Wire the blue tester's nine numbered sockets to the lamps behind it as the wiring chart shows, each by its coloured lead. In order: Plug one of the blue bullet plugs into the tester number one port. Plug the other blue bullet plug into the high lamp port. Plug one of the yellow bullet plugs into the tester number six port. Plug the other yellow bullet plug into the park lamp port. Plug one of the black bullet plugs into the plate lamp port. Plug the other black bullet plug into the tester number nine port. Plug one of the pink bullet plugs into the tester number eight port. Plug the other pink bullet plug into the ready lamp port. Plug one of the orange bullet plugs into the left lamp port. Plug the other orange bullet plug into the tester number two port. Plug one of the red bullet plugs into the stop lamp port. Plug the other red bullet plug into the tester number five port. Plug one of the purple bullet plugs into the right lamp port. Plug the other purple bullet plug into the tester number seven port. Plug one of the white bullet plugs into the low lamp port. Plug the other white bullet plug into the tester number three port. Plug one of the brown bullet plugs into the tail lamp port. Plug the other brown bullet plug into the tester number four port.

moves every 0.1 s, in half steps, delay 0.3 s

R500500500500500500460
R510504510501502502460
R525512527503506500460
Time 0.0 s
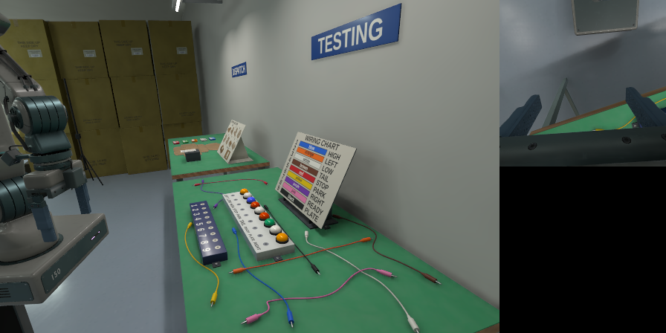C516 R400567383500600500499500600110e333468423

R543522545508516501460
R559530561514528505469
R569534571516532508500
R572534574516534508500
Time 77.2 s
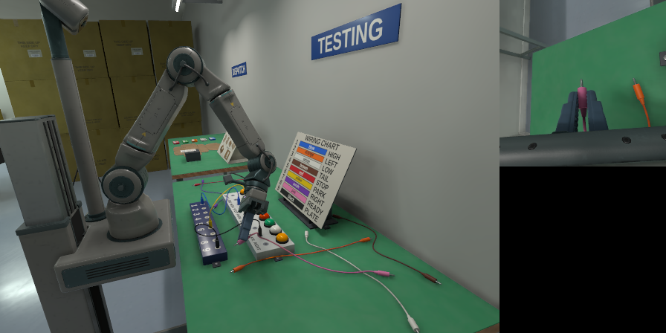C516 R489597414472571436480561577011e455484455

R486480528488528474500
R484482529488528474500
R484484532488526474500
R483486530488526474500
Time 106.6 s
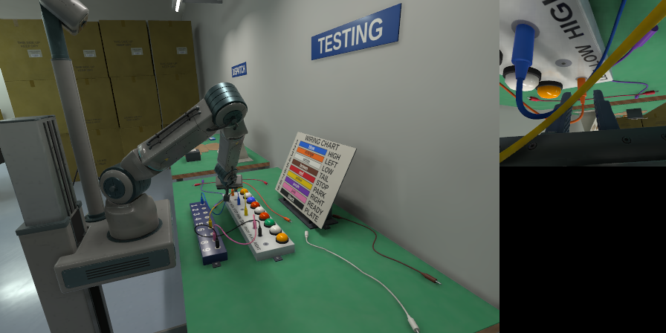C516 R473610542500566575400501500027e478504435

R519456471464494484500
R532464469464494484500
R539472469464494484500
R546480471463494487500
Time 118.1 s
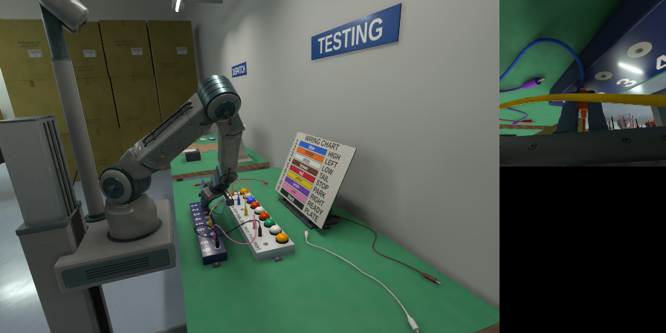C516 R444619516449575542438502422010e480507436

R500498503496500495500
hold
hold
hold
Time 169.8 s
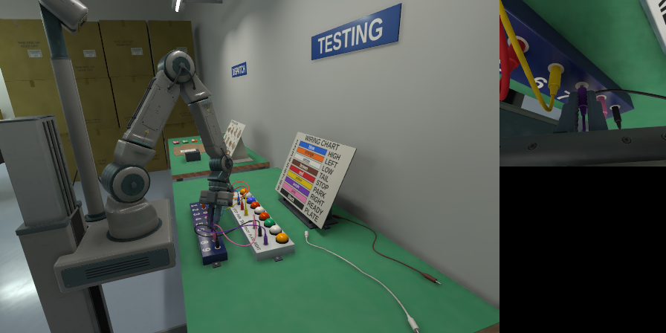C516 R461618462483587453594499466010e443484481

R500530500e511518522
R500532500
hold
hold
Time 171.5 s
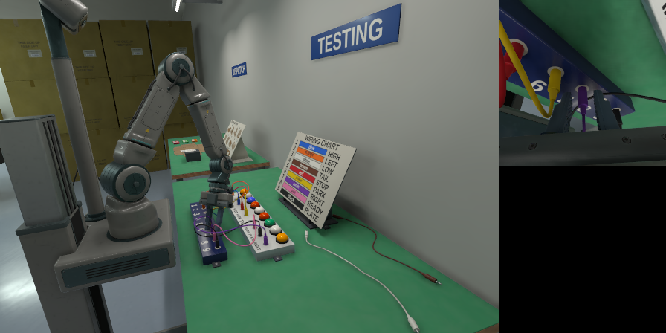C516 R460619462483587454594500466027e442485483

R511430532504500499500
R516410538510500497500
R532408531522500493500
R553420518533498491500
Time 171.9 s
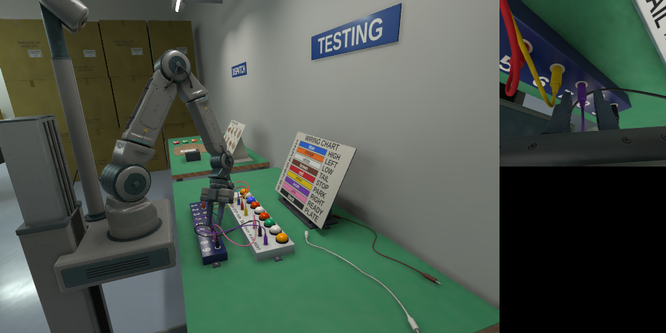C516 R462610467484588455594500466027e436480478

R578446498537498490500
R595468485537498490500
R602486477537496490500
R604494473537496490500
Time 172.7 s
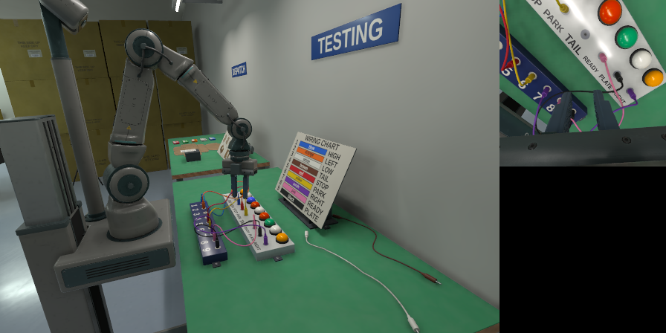C516 R495591465497600502595503469027e433473456

R599526477538496487500
R595538477538496487500
R589552482538498487500
R581564485538498487500
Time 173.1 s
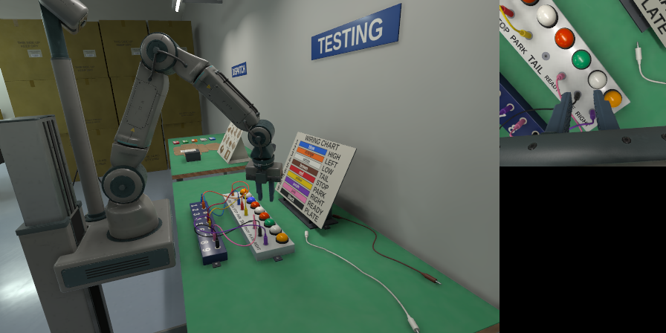C516 R514593460505596526596503472027e449479449

R568570492536496488500
R555568494532498489500
R539556499521498492500
R526542501514498495500
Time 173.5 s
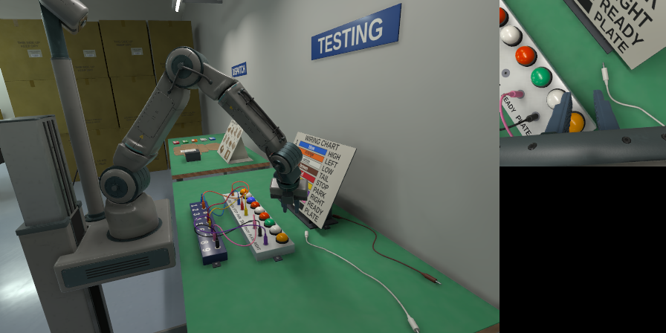C516 R533604456513585551596501474027e468493435

R511524505
hold
hold
R498500501
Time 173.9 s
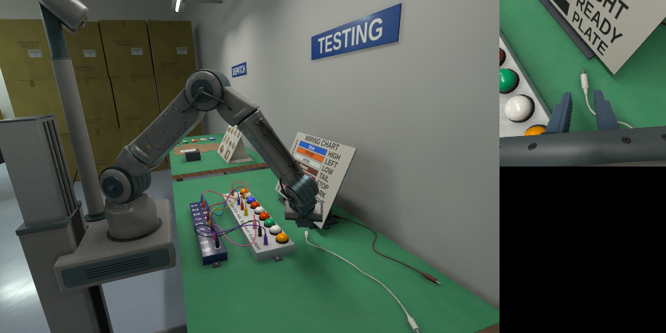C516 R541615455516576563597500475027e476503427

hold
R500506507
R504514519500498500500
R507522530500496500500
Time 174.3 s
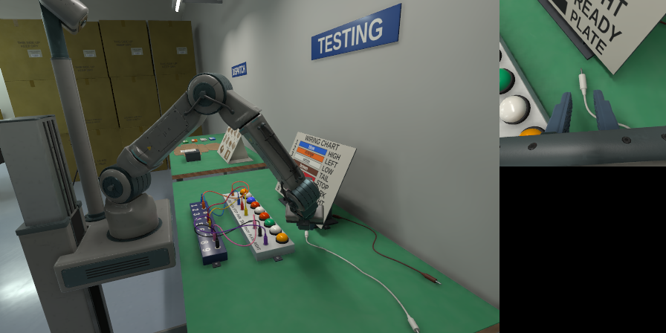C516 R541615455516576563597500475027e476503427

R508528531500496500500
R507532530500496500500
R506532525500496500500
R504528519
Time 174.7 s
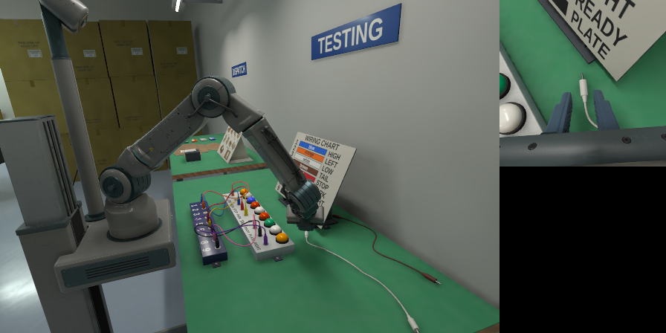C516 R542620461514576563597500478027e479507429

R503526510
R501522504
R500516503
R500508500
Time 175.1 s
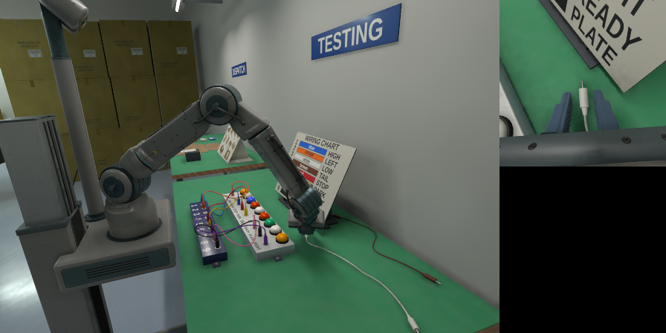C516 R543626465513576563598500479027e482511430

R500504500
hold
R500504500500500500472
hold
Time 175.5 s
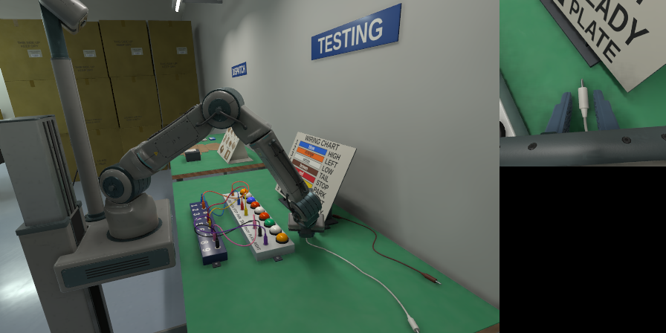C516 R543628465513576563598500479027e483513430

hold
hold
hold
hold
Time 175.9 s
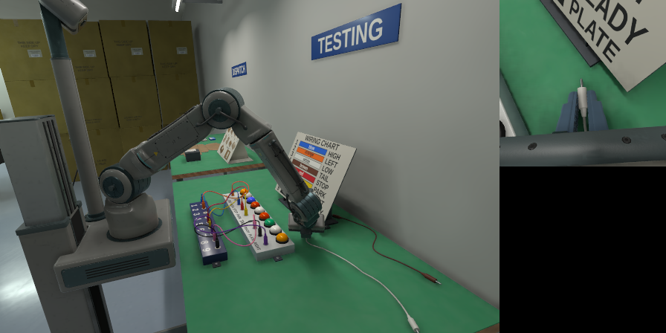C516 R543628465513576564598500479011e483513430

R498484507497500500500
R495462514495498496500
R491434522489494488500
R489420525481490481500
R486414532476486478500
R484414536473484477500
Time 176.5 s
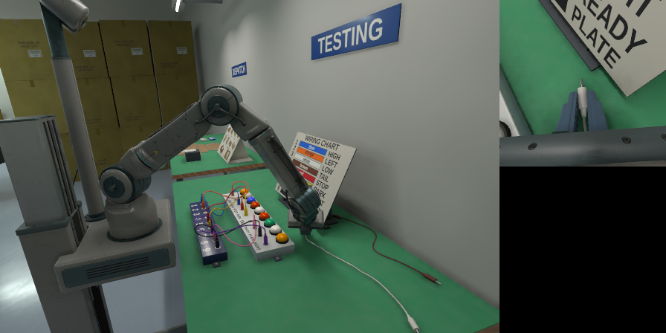C516 R542621467515578561598496481011e479506433

R482418546473484477500
R477426554472484479500
R471438566472484479500
R469448572472484479500
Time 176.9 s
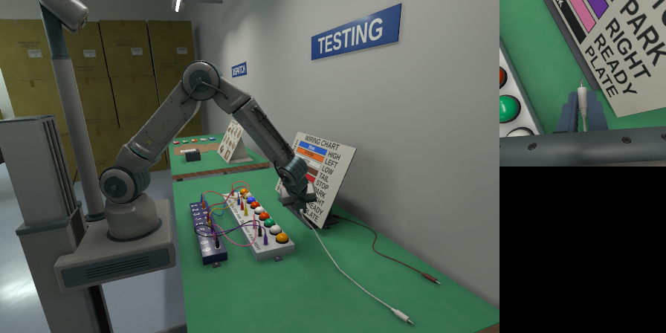C516 R540605474522584549597479492011e464490444

R466462579470484480500
R464474583470484483500
R463484584470484483500
R462490583471484484500e448496575
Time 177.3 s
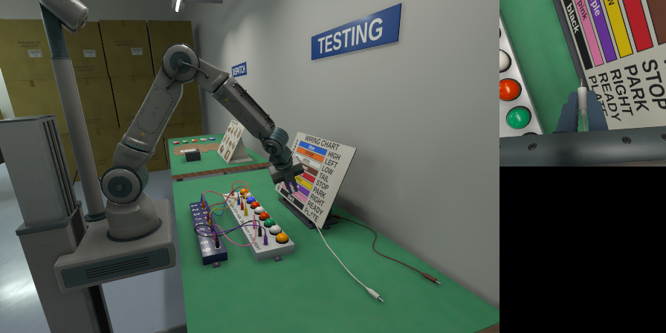C516 R533592488531589534593464510011e449481457

R463494582471484484500e452502573
R465496580471484484500e451508578
R460496581471486487500e442514587
R453494582469486488500e434518589
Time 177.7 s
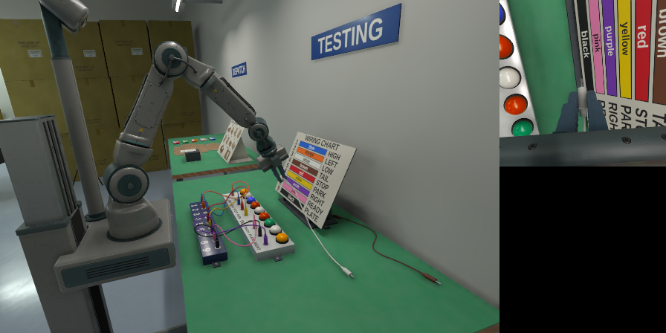C516 R524589508540590517584457532011e438479473

R445494577468484486500
R436494572468484486500
R425496560466484488500
R417496546465484489500
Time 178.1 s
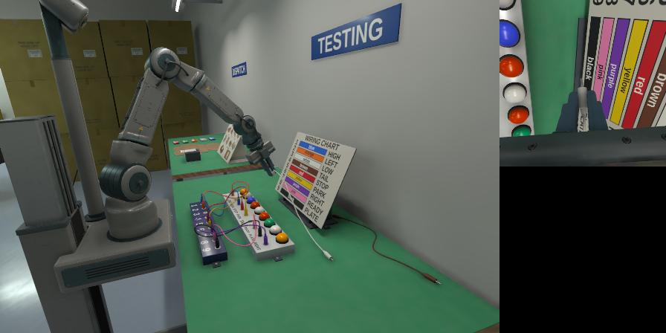C516 R515588524547588502576458550011e425483491

R411498528466484490500
R408502513466486490500
R412518502464486492500
R421538501462488493500
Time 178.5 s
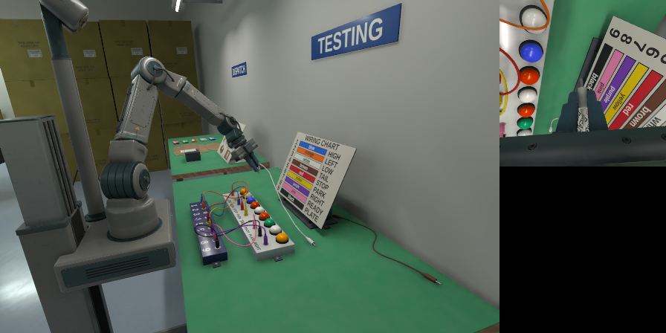C516 R500587534554583488567466566011e407487502

R438558501464488494500
R457570502466488495500
R475572503470490497500
R488566504474492499500
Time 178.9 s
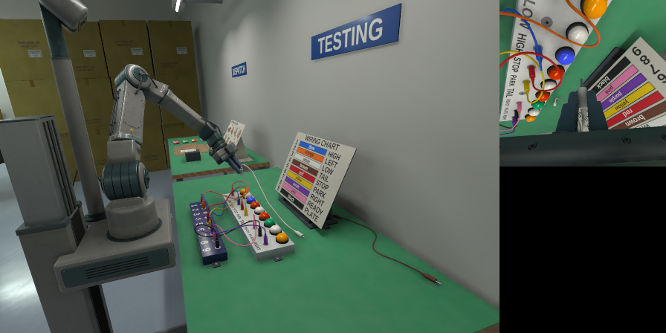C516 R481594534562573471557484581011e392495510

R495554504483496500500
R498542501492498499500
R497526500497498500500
hold
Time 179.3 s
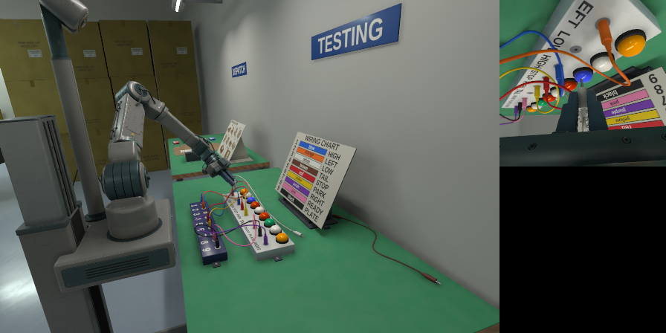C516 R477608535565566462552499586011e389508521

R500500500
hold
hold
R498504501
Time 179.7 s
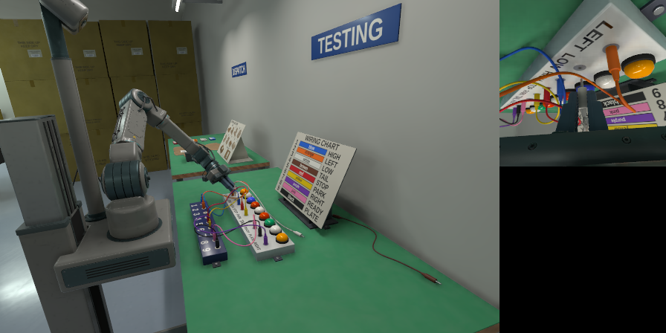C516 R477612535566565461551500586011e388511523

R495512506
R496518508
R498518504
R502512493
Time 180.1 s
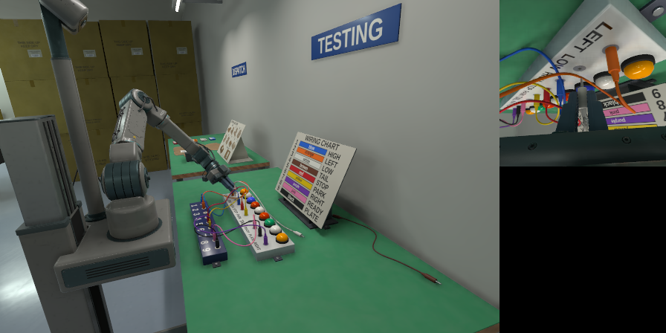C516 R477613536566565462551500586011e388512524

R505506484
R509500476
R511498475e509492496
R512498476
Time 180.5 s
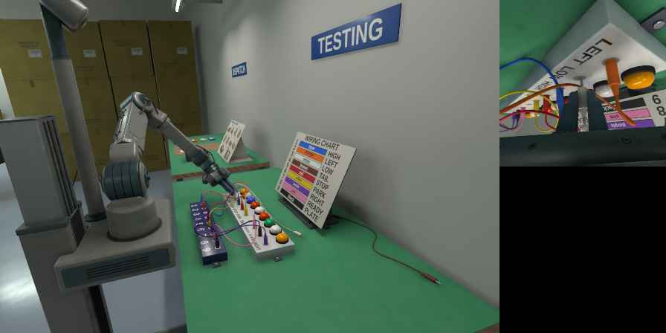C516 R477616535566565462551500586011e388514525

R512500476
R507494485
R498486501
R491480519
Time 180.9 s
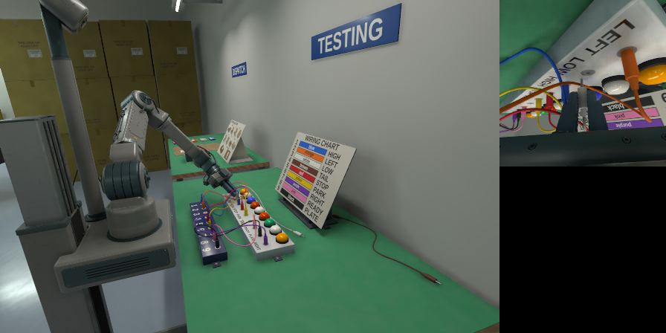C516 R480615529566565462551500586011e390512524

R487482527
R488488524
R493494518
R495496511
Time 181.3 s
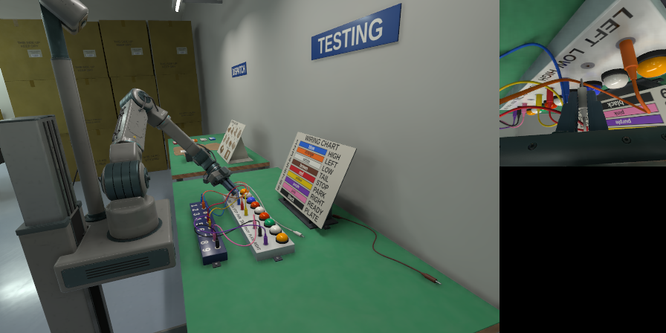C516 R478612532566565462551500586011e389510523

hold
hold
hold
R502508499
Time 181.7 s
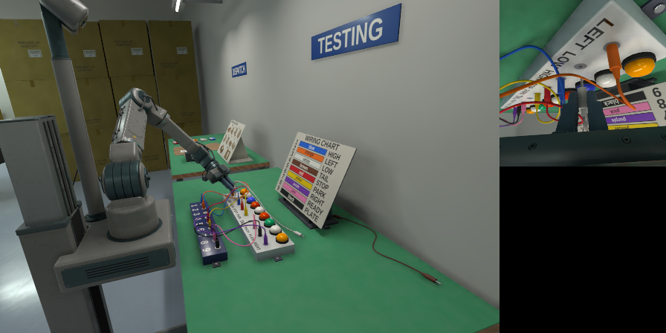C516 R477611535566565462551500586011e389510522

R502516499502500499500
R502520499
R500518500
R500518500
R500518500
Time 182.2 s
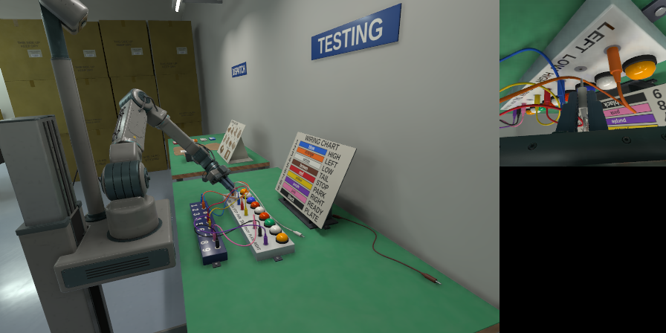C516 R477614535566565462551499586011e388512524

R500512500
hold
hold
R500518500501500502500
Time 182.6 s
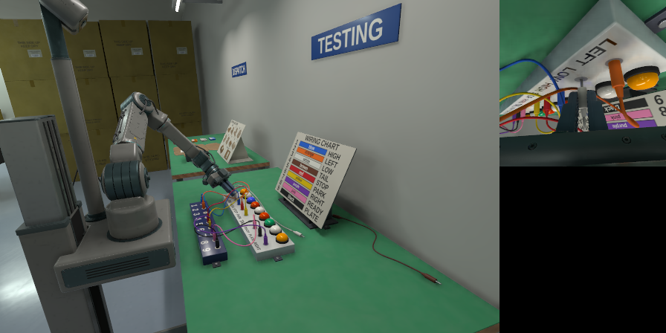C516 R477617535566565462551499586011e388514525

R500532500
R500534500502500503500
R500536500
R502538499503500508500
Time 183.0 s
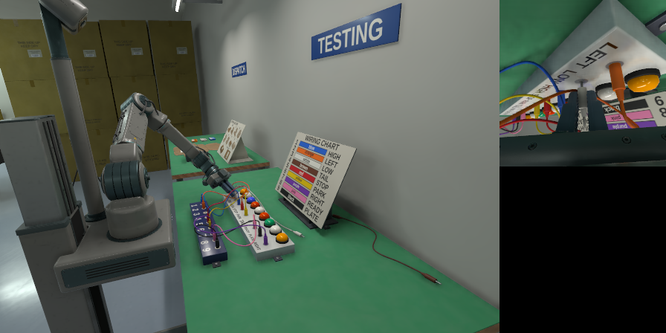C516 R477618535566564461551499586011e388516526

R500534500
hold
R500536500
hold
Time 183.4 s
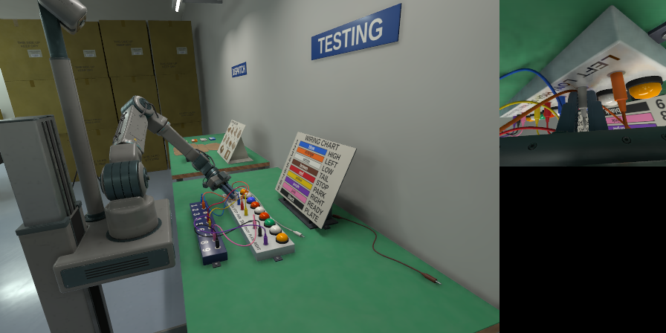C516 R477619535567564461551498586011e388518527

hold
R502526499
R502516499502498506500
R502508499
R502500499502500503500
R502498499
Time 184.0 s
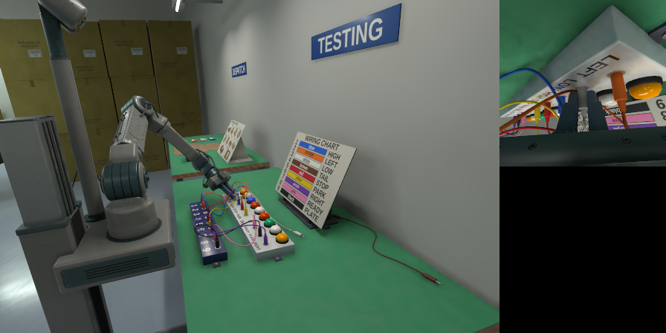C516 R477619535567564461551499586011e388517527

hold
R502498499500500500500
hold
R500498500500500500516
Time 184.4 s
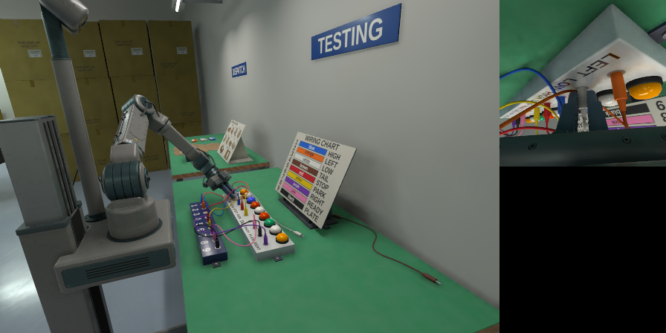C516 R477619535565565462551499586011e389516526

hold
hold
hold
R498498501
R486486508
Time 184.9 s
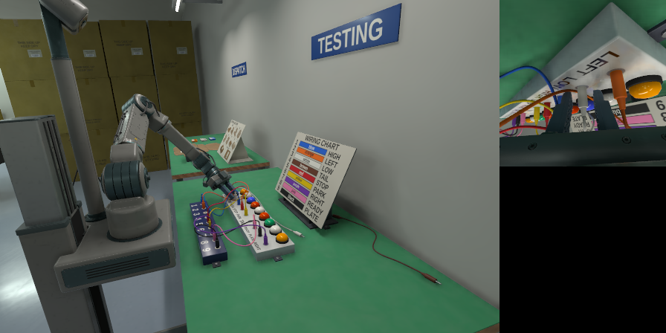C516 R477619535565565462551499586027e389516526

R470466517
R456440528
R451420528501502502500
R465408513502506503500
R490410493505508504500
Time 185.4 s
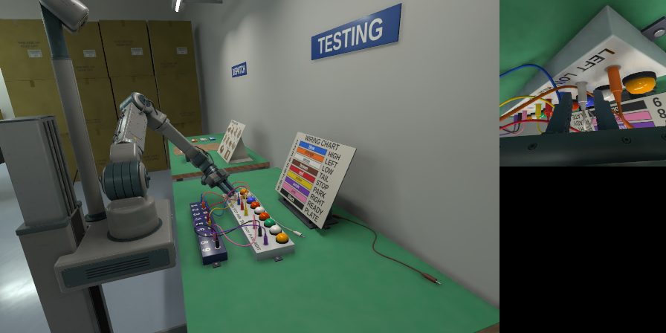C516 R473614537565565462551499586027e386511522

R528434460505510504500
R557462433505510506500
R575482420505510506500
R578492418505510506500
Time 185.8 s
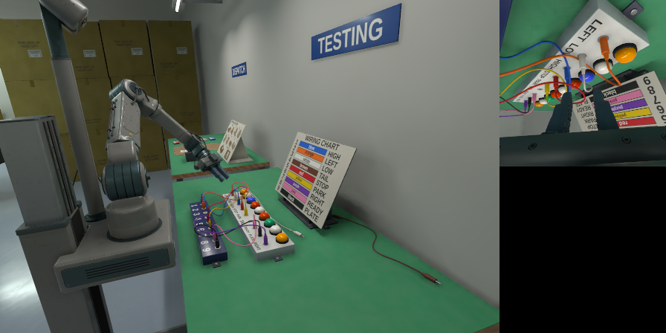C516 R469594537562568461555497583027e387497512

R577498419504510505500
R578500420504510505500
R580500419505510504500e564484485
R578500418505510504500
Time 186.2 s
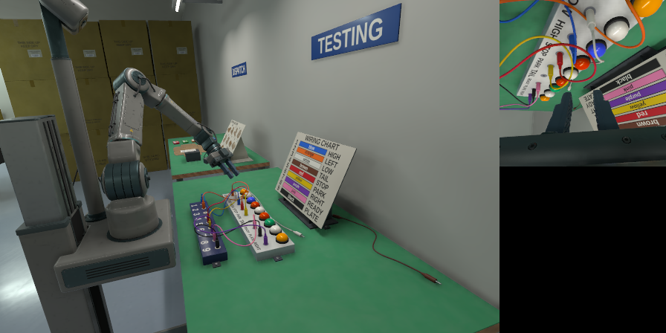C516 R485592520555572459561498579027e398492507

R577500419505508506500
R576500422504508505500
R577502419504510505500
R577508419504510505500
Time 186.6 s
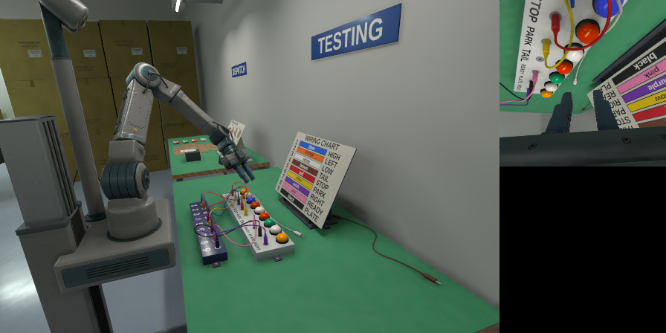C516 R502592503550576458567497574027e412489504

R576522422504510505500
R572536425504510505500
R567550429504510505500
R560562433504510505500
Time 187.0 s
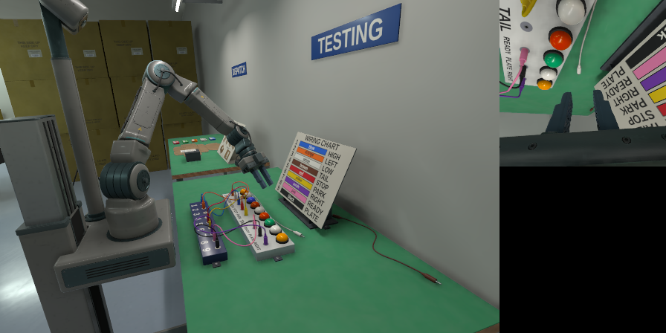C516 R518594486544579457572498569027e428490501

R550570443504510505500
R540568456502508503500
R526556468501506502500
R516542478
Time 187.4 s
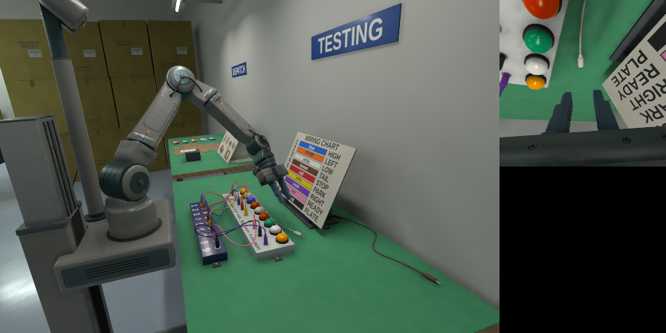C516 R530605473538581455577499564027e446499500

R509522488
hold
R500500500
hold
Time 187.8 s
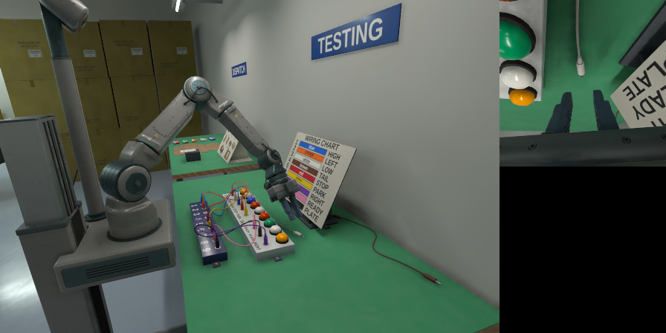C516 R536616467535582454580500561027e454505501

R500504500
R499516498501500502500
R500532497
R502540496
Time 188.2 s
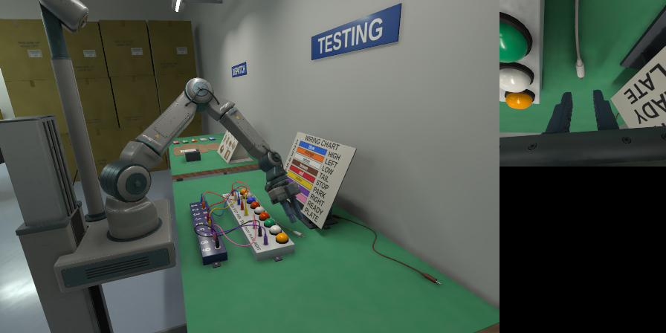C516 R536616467535582455579500561027e454506501

R502540496
R500534497
R499528498
R500520500
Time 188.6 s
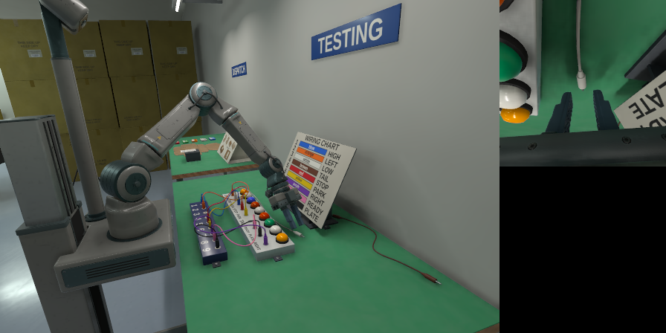C516 R536625466535582455579500561027e458511503

R500514500
R500508500
hold
R500502500501500502473
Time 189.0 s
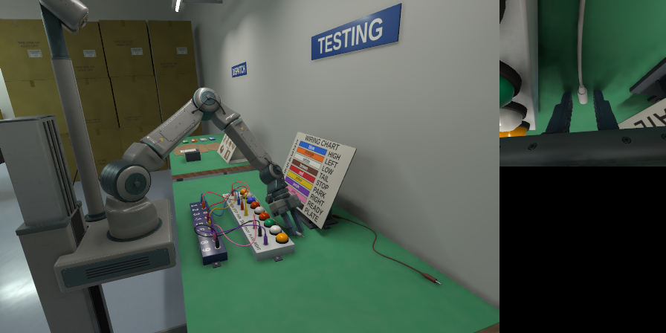C516 R536628466535582455579500561027e460514504

hold
hold
R499502498
hold
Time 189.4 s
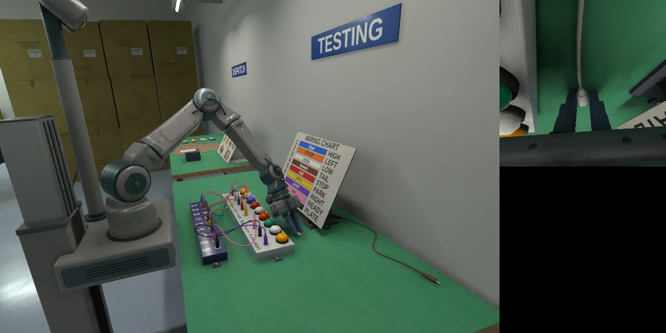C516 R536629466534583456579500561010e460514504

hold
R494482502
R486460505501500504500
R479434508505498514500
R473420510509496523500
R467408512511494529500
